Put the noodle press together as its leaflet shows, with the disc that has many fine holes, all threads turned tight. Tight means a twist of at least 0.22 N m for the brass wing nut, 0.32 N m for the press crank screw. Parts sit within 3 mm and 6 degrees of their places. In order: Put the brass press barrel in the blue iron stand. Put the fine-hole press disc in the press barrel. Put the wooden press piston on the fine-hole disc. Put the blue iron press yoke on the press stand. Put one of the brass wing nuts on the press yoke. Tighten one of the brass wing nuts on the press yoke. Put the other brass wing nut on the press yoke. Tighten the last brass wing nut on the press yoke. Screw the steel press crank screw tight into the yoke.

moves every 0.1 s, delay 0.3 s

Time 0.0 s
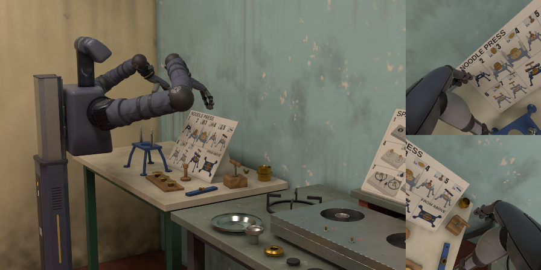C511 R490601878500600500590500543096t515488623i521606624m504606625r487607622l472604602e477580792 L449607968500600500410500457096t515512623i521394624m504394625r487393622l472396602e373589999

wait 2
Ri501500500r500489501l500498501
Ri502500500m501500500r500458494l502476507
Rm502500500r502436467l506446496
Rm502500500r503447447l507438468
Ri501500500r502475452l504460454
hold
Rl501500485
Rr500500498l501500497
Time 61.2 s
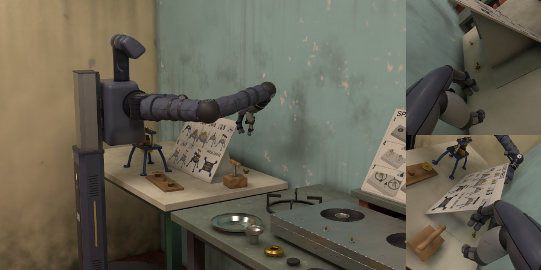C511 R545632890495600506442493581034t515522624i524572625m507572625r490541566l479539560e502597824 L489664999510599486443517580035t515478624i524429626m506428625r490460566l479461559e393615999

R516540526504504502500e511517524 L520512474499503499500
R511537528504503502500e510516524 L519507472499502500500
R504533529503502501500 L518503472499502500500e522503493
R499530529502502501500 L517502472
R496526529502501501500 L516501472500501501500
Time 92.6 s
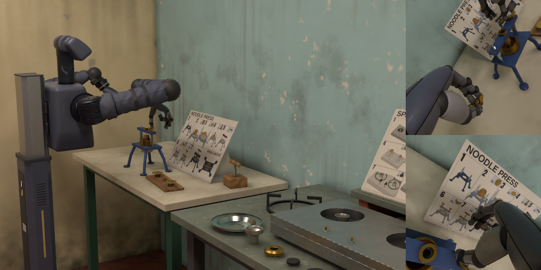C511 R447634955499600500594501533050t524511625i524575626m506575625r490540566l478539559e464582875 L389625999501600500400501505007t514467625i525445626m507445625r490457556l478458551e290598999

Rt482534491
Rt482534491
Rt483535490
Rt483535490
Rt483535489
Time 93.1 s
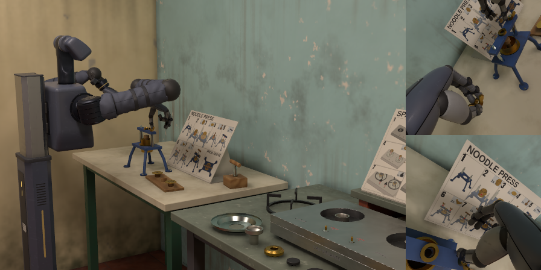C511 R447634955499600500594501533047t521514625i524575626m506575625r490540566l478539559e464582875 L389625999501600500400501505007t514467625i525446626m507445625r490457556l478458551e290598999

Rt483535489
Rt483536489
hold
R510500496
R503500499499500499500
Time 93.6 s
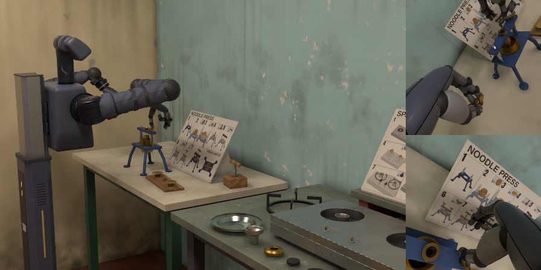C511 R446634955499600500594501533045t520515625i524575626m506575625r490540566l478539559e464582875 L389625999501600500400501505007t514467625i525446626m507445625r490457556l478458551e290598999

R498500502t485533489
R495499503
R498494502t491524490
R503487500t493518492
R505480498t495510495 L504497496500498500500
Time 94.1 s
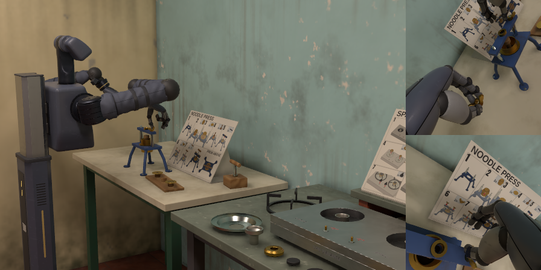C511 R443635957499600500594501533034t510526623i524575626m506575625r490540566l478539559e462582879 L389625999500600500400500505007t514467625i525446626m507445625r490457556l478458551e290598999

R503475497t502487505e498485495 L508494492500496500500t503488496
R510471498500499500500t511475509e499484491 L515489487500492500500
R521468497t511476508e502486484 L523485482500488500500
R533470494500499500500t508484504e504489480 L532483477500485500500
R540474492 L537484473500483500500
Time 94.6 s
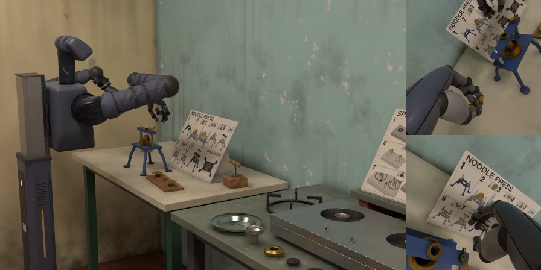C511 R444625957500600500594500533021t505539618i524575626m506575625r490540566l478539559e461578879 L392624999500600500400500501007t514467625i525446626m507445625r490457556l478458551e292598999

R544477491500498500500t501497500 L537488472500483500500
R545480491t501499500 L536495473500483500500
R542484492500499500500 L534505475500482500500
R538487493500499500500 L531515476501483500500
R529490495 L524523482501486500500
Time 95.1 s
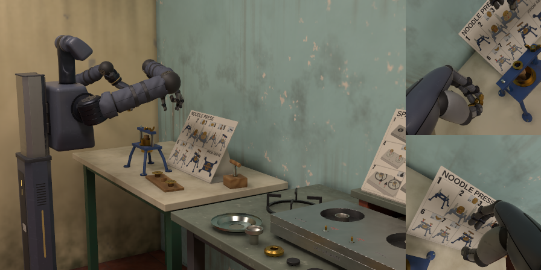C511 R465610953500600499593501536042t515518624i524575626m506575625r490540566l478539559e463573867 L411616984500600500405500469007t514467624i525445626m507445625r490457556l478458551e330595999

R519493497501499499500 L515527489500491500500e524507495
R509496499 L506523495e508506498
R502498500e499497497 L500516498500499499500
R500499500500500500500 L499509499
R500499499
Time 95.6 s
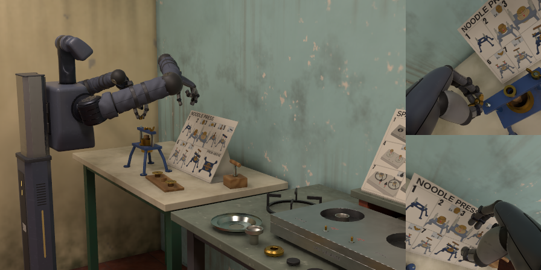C511 R479605951500600500593500537042t515518624i524575626m506575625r490540566l478539559e464574863 L422626976499600500413499450007t514467624i525445626m507445625r490457556l478458551e349596999

hold
hold
Rt500502500i500497500m500498500
Rt500505500i500495500m500495500 L500501501
L501503502
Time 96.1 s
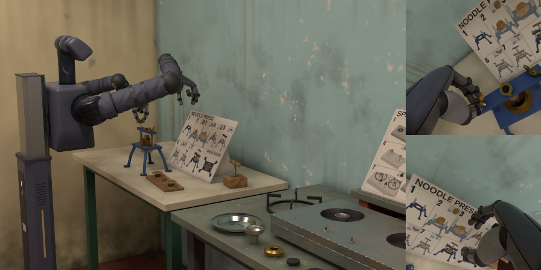C511 R479605951500600500593500537042t515518624i524575626m506575625r490540566l478539559e464573862 L422630976500600500414500450007t514467624i525445626m507445625r490457556l478458551e349598999

Rt500501500m500499500 L501505502
Rt500506499i500496499m500498499r500500499l501500499 L500505501
Rt500499500i500499500m500499500r500500501l501500500 L500505500
Rt500503499i500498499m500497499r500500499 L500505499
Rt500499500i500502500m500500501r500500501 L500505499
Ri500501500 L499506500
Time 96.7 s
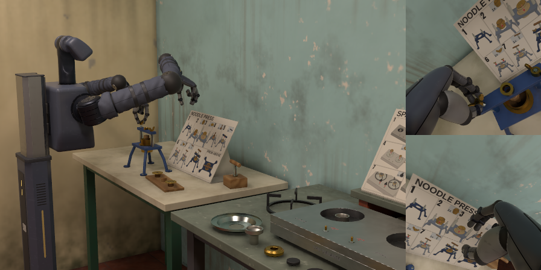C511 R479605951500600500593500537033t515523624i524570626m506571625r490540566l478539559e464573862 L423632977500600500414500450007t514467624i525445626m507445625r490457556l478458551e349599999

Rt500499501 L500505500t504488497
hold
hold
hold
Lt503488497i498506498m499503499
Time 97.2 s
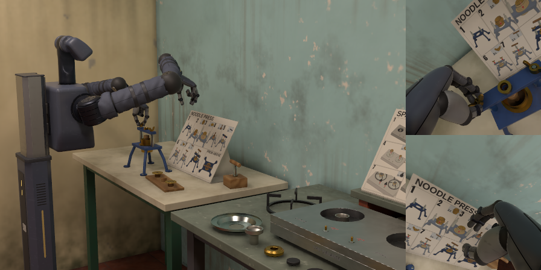C511 R479605951500600500593500537031t515524624i524570625m506570626r490540566l479539559e464573862 L423634976500600500414500450007t515468624i525446626m507446625r490457556l478458551e348600999

L501501501t501495499i499503499m500501500
L502501501t500501500i500499500m500499500
L502501502t500502500i500498500m501498500
L503501502t500502500i500496500m500496500
L504500502t501503500i500495500m500495500
L504499501t501507499i500487500m500489500r500502502l500501502
L503499501t501514499i500482500m500483501r500502506l500501503
L503500502t501514498i499485499m500485500r500500505l501503504
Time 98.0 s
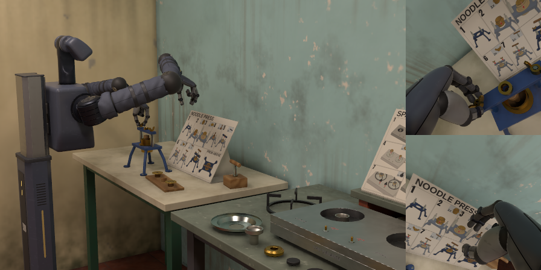C511 R479605951500600500593500537031t515523625i524570625m506570626r490540566l479539559e464573862 L423634977500600500414500450013t514472625i525444626m507444625r490457556l478458551e349600999

L503500503t500508499r500500503l501501505
L500498506t500498500i499497500r500500502l500500503
L498497509r500500502l500500503
L500498511t500495501r500500502
L503500511r500500502
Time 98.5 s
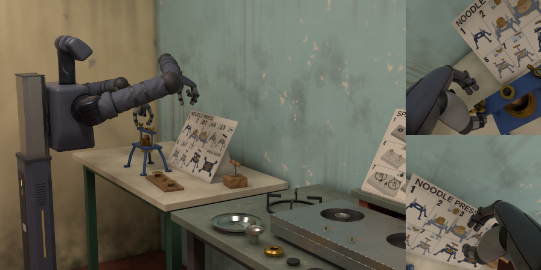C511 R479605951500600500593500537031t515523625i524570625m506570626r490540566l479539559e464573862 L425634978500600500414500450047t515487624i524425625m507425625r490459561l479461556e348600999

L507500510r500500502l501500501
L510500508
L512500504t499495499r500500502
L513500500t499494499r500501501l500500501
L512500496t500493499
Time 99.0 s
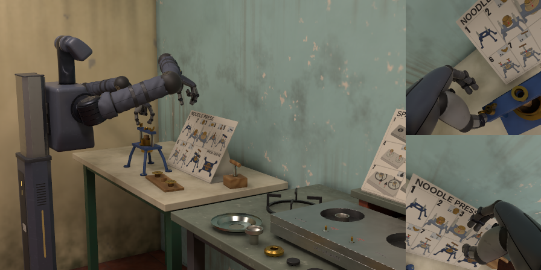C511 R479605950500600500593500537031t515523625i524570625m506570626r490540566l479539559e464573862 L427633983500600500414500450047t516486625i524424626m507425625r490459564l479461559e346601999

L511500493t501493500
L508500490t503494500
R500500500 L504500488t504495500
L500500487
L497500486t505499500
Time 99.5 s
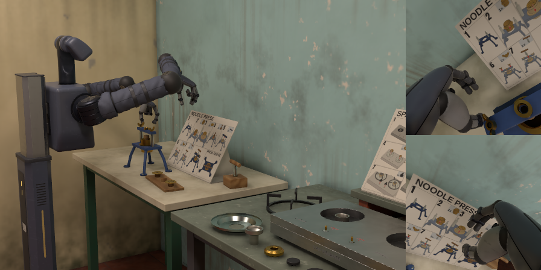C511 R479605951500600500593500537031t515523625i524570625m506570626r490540566l479539559e464573862 L432633983500600500414500450043t512482624i524424626m507425625r490460566l479461560e351601999

L493501488t505502500
L490501491t505504501
L488501495t504506501
L486501498t503507501
L486501502t501508501
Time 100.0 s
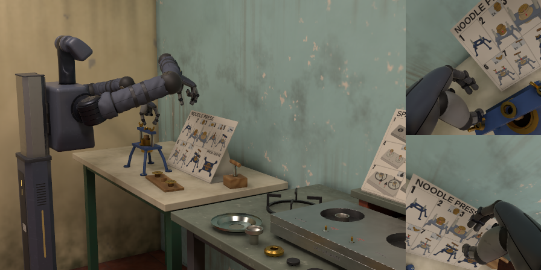C511 R479605951500600500593500537031t515523625i524570625m506570626r490540566l479539559e464573862 L431633977500600500414501450035t515475623i524424626m507425625r490460566l479461560e355601999

L488501505t499509501
L491501509t497509501
L494500512t495507500e487497503
L498500513500500501500t494505500
L501500513t493502500
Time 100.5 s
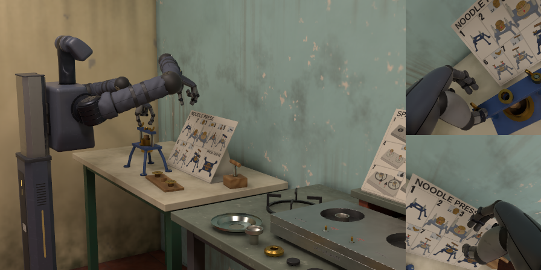C511 R479605951500600500593500537031t515523625i524570625m506570626r490540566l479539559e464573862 L426634977501600500414501450040t520480624i524424626m507425625r490460566l479461560e351601999

L505501512t493499500
L509500510t494496499
L512500505t495494499
L513500501t497492499
L512500497t499491499
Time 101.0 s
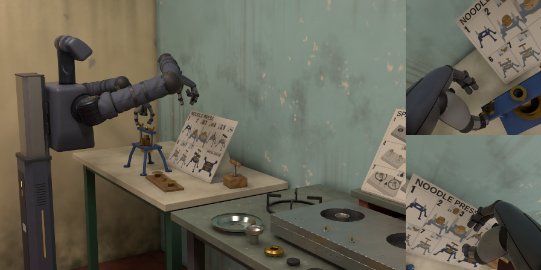C511 R479605951500600500593500537031t515523625i524570625m506570626r490540566l479539559e464573862 L426634983500600500414500450050t516489625i524424626m507425625r490460566l479461560e346601999

L510500494t502491499
L508500490t504491500
L505500488t505493500
L501500487t506494500
L498500487t506497500
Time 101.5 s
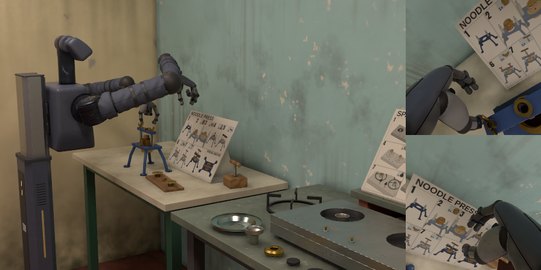C511 R479605951500600500593500537031t515523625i524570625m506570626r490540566l479539559e464573862 L432634983499600500414500450045t509484624i524424626m507425625r490460566l479461560e351601999

L494500488t507500501
L490501490t506503501
L488501494t505506501
L488501498t504508501
L491501499t502509501
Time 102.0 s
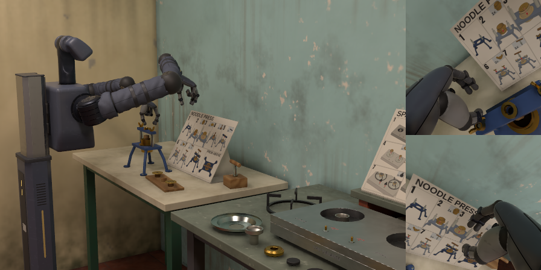C511 R479605951500600500593500537031t515523625i524570625m506570626r490540566l479539559e464573862 L432634977500600500414500450035t513474623i524424626m507425625r490460566l479461560e355601999

Lt500510501
Lt497509501
Lt496508501
Lt496506500
L498500501t495504500
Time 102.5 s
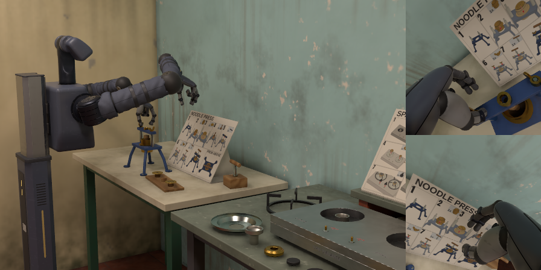C511 R479605951500600500593500537031t515523625i524570625m506570626r490540566l479539559e464573862 L428634976500600500414500450039t520479624i524424626m507425625r490460566l479461560e353601999

L495500503
L492500505t495502500
L492500508t495501500e487498504
L494500511t495500500e486498504
L497499513e488500503
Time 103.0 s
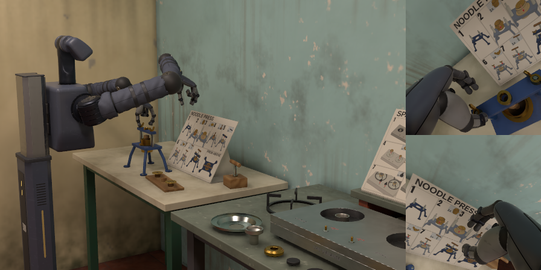C511 R479605951500600500593500537031t515523625i524570625m506570626r490540566l479539559e464573862 L427634977500600500414500449046t517485625i524424626m507425625r490460566l479461560e351601999

L501499513t496498499e491499502
L506500512t496496499
L510500509t497495499
L512501505t498494499
L512500502t500493499
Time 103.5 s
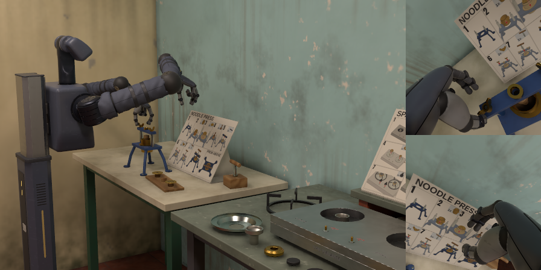C511 R479605951500600500593500537031t515523625i524570625m506570626r490540566l479539559e464573862 L425634981500600500414500449047t514487625i524424626m507425625r490460566l479461560e346601999

L512500498t501493499
L511500494t503493500
L509500491
L506500488t504495500
L502500487t505497500
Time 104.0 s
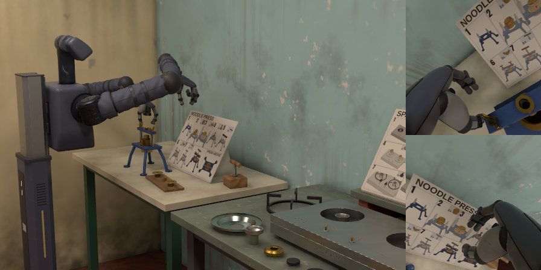C511 R479605951500600500593500537031t515523625i524570625m506570626r490540566l479539559e464573862 L431634983499600500414500450044t511483624i524424626m507425625r490460566l479461560e351601999

L498500487t506498500
L494500488t506501501
L491500489t506503501
L489501492t505505501
L487501496t503507501
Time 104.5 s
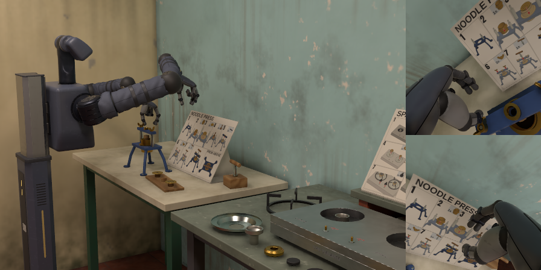C511 R479605951500600500593500537031t515523625i524570625m506570626r490540566l479539559e464573862 L433634979500600500414500450037t512476623i524424626m507425625r490460566l479461560e355601999

L487501501t501508501
L488500505t499509501
L490500509t497509501
L493500511t496507500
L497500512t495505500
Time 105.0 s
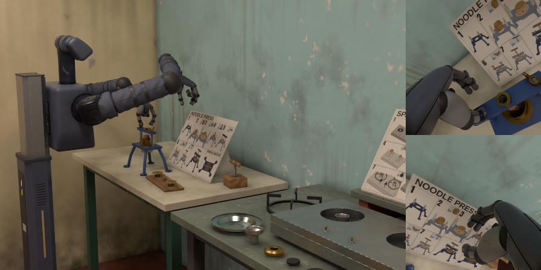C511 R479605951500600500593500537031t515523625i524570625m506570626r490540566l479539559e464573862 L427634976500600500414500450038t520477624i524424626m507425625r490460566l479461560e353601999

L501500513t494502500
L505500512t493499500e495497501
L508500510
L511499507t495495499
L512500503t497493499
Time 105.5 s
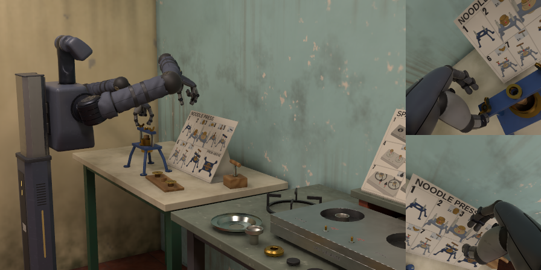C511 R479605951500600500593500537031t515523625i524570625m506570626r490540566l479539559e464573862 L425634982500600500414500450049t518488625i524424626m507425625r490460566l479461560e346601999

L508500501t498492499
Lt500491499
Lt502491499
Lt503492500
L501500500t504493500
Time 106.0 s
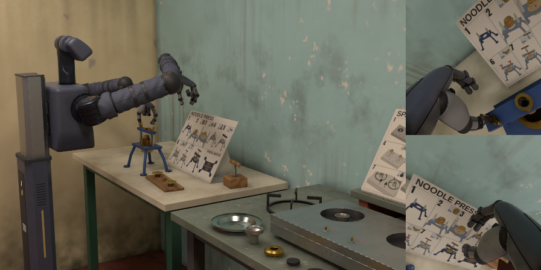C511 R479605951500600500593500537031t515523625i524570625m506570626r490540566l479539559e464573862 L429634984499600500414500450047t511487624i524424626m507425625r490460566l479461560e348601999

L502500499t504495500
L506500497t504496500
L509500495t504497500
L509500492t504498500
L506500489t505499500
